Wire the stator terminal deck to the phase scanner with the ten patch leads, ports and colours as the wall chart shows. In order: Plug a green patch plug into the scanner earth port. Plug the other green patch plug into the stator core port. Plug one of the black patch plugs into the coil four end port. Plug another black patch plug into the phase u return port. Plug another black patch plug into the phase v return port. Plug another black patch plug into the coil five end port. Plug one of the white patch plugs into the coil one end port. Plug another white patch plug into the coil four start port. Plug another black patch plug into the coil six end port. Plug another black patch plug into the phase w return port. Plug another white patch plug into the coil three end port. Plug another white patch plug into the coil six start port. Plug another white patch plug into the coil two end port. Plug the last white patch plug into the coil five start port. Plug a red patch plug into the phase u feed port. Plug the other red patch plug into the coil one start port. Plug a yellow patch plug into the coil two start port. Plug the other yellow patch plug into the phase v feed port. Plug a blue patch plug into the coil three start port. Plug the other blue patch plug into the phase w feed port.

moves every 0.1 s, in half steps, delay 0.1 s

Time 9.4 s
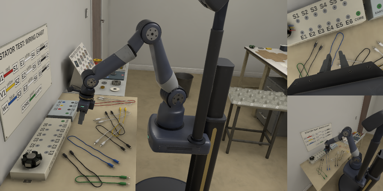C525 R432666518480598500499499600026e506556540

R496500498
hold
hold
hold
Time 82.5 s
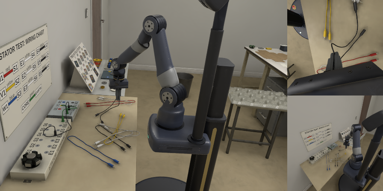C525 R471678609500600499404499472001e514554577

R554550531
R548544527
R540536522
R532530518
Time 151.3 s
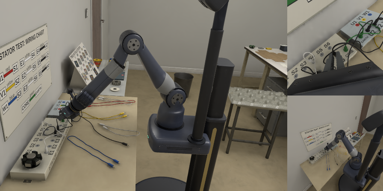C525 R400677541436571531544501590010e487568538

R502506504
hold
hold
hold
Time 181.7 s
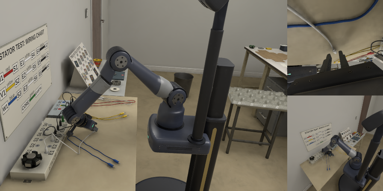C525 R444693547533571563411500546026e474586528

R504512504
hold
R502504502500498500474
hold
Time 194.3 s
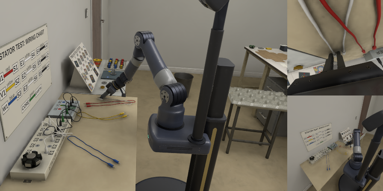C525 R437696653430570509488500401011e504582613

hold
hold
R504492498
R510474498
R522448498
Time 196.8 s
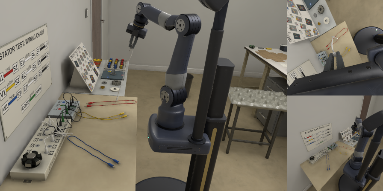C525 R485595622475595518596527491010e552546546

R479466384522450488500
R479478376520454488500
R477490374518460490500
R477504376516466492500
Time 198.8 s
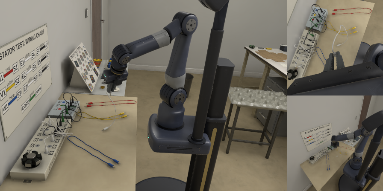C525 R465631538475591534581500559010e548546555

R496508498
hold
hold
R500500502
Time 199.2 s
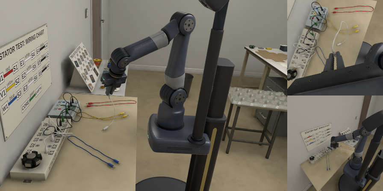C525 R463634537475591534580500559010e545546554

hold
hold
R500500504
hold
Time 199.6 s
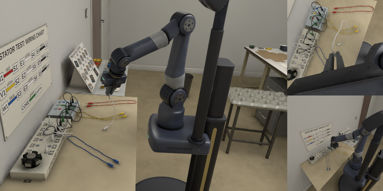C525 R463634537475591534580500559010e545546554

R500500502
hold
hold
R490508494
R480516482
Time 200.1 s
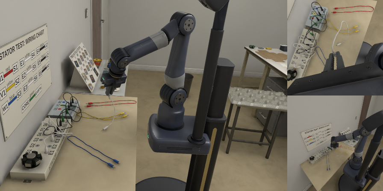C525 R463635537475591534580500559010e545546554

R466526468500496500500
R455534453498490502500
R443542439498478506500
R437546431498466510500
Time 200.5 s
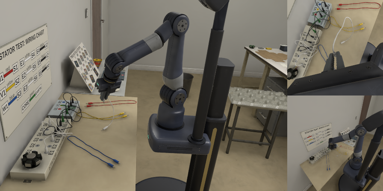C525 R456640530474591533578500562010e535546548

R433548427498458512500
R429546427500452514500
R427546429502452516500
R423544433504452518500
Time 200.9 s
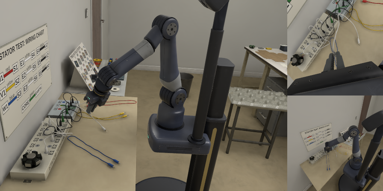C525 R441651515458588523557506582010e523550539

R417542441506452520500
R411540449510454520500
R406536463512458522500
R402534475512460522500
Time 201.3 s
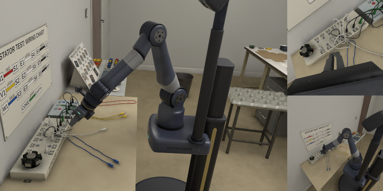C525 R423661501441580510524506597010e509557530

R410542483508468518500
R426550489506478514500
R452550495
R476544500
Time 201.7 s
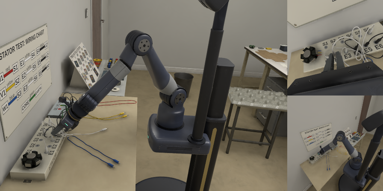C525 R404671496430572500501501600010e495567525

R492532502500498502500
R496520504
R500510504
hold
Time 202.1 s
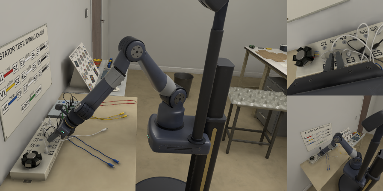C525 R400679496429571499499500600010e489572523

hold
R500498502
hold
hold
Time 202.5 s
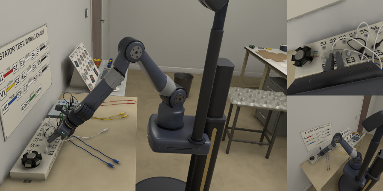C525 R400679496429571499499500600010e489573523

hold
hold
R502496502
R504496502
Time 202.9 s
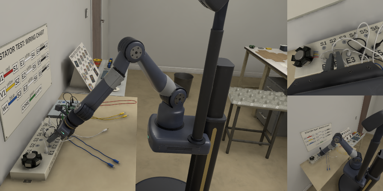C525 R400680496429571499499500600010e489573523

hold
hold
hold
R502502502
R504504500
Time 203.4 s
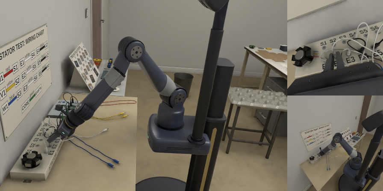C525 R400679496429571499499500600010e489572523

R504508500
R504510502
R502510502
R502510502
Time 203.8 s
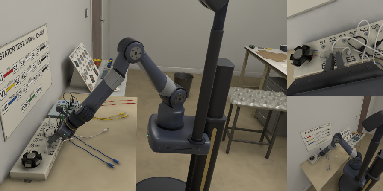C525 R401681496429571499499500600010e488573522

hold
hold
hold
R502512502
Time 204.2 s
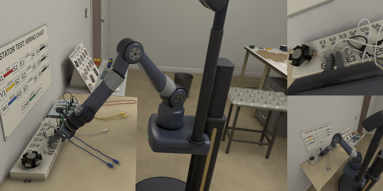C525 R401682496429570499499500600010e488574522

R502520502
R502524502
R504524502
R502524502
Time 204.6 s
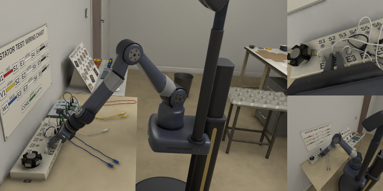C525 R401684496428570499499500600010e487575521

hold
hold
R504506502
R504498502
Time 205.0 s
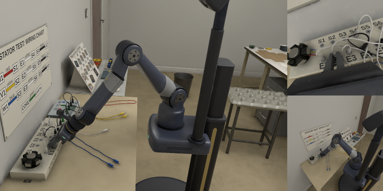C525 R401685496428570499499500600010e486576521

R504496502
hold
hold
R504494502500500500515
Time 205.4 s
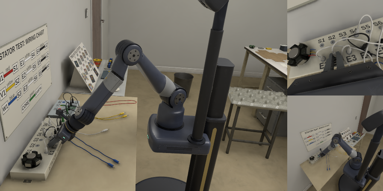C525 R401685496429571499499500600010e486576521

hold
hold
hold
R502498502
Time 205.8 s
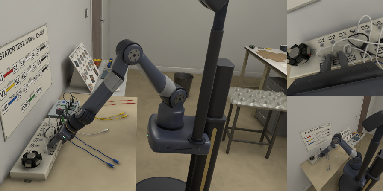C525 R401684496429571499499500600025e487575521

R512488502
R524474502
R538456502
R550438503
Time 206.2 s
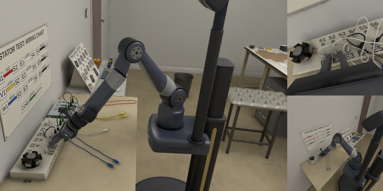C525 R403682496429571499499500600025e489573522

R550422505508498504500
R544412512520496506500
R544428538538498498500
R545454567556502487500
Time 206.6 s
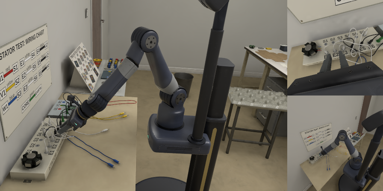C525 R415663498427568505497489599025e502561526

R547478583562502473500
R549494585558504461500
R549502583551506451500
R551506579543506442500
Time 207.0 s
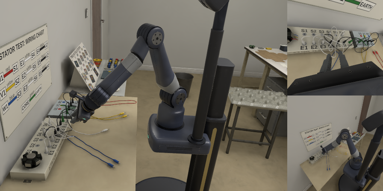C525 R425659515444574537491450586025e508558528

R551512575533504434500
R547520569525504430500
R543530556515504430500
R540538544507504428500
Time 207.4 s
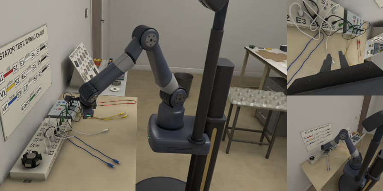C525 R435663530483581556465442574025e503560529

R536544536499502428500
R532548528491502430500
R530550522483502434500
R528550520481504440500
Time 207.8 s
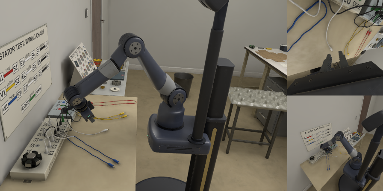C525 R443673537528580553441470575025e488570530

R524548518483504452500
R518544514488504466500
R512534510494502482500
R508522508498500492500
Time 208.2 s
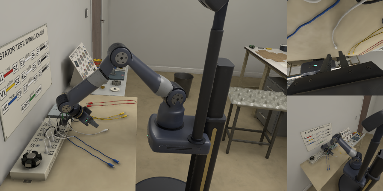C525 R447683540555572544438499579025e475583533

R506512506
R502506504
hold
hold
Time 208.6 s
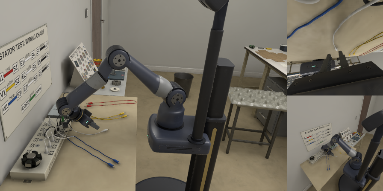C525 R448686541556571544438501579025e473585533

hold
R510504508
R518510516
R528516524500498500500
R536524530500494500500
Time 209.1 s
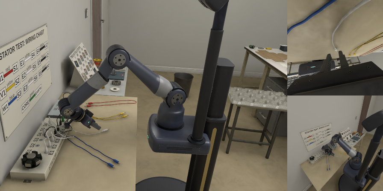C525 R450687543556571544438500578025e473585534

R536530532500494502500
R530532528500496502500
R520528516
R510524506
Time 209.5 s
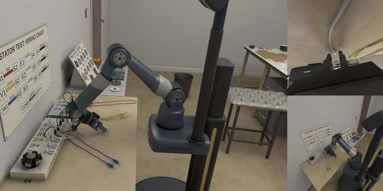C525 R456693549554571546435500576025e473584535

R504512502
R502504502
R502504502500500500475
hold
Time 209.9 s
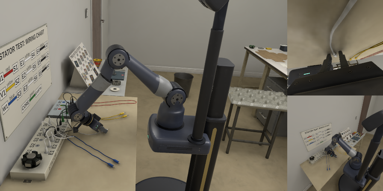C525 R457696549554571546435500576025e472585535

hold
hold
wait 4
R498490502
R492472502498500502500
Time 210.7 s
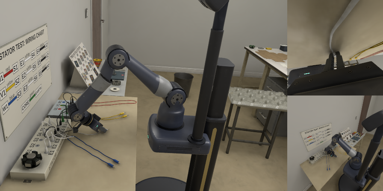C525 R457696549554570546435500576010e472586535

R478450498490504512500
R464436492478508522500
R456438490462512530500
R450444485448514537500
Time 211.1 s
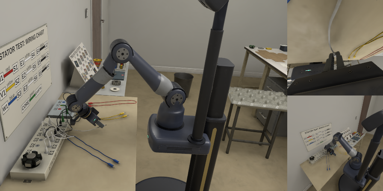C525 R453689549550576541437500577010e478577539

R446450485444514541500
R442454485444514543500
R434454485447514547500
R426452485453514553500
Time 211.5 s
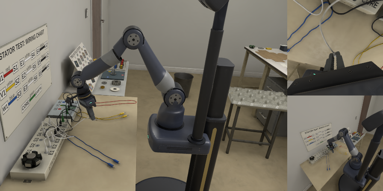C525 R442677545528596503443514581010e491564551

R416450485459514558500
R408452483463514560500
R396460479471514562500
R388474475481516560500
